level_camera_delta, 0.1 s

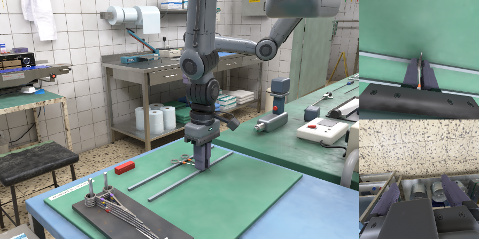R 60 305 1583, 0 100 0, 62 0 78, 94. L 57 387 784, 0 100 0, -66 0 -75, 13. Base. Camera 1278, 0 31 95, 100 1 0

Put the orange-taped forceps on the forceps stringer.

L500500500500500500487 B500500500
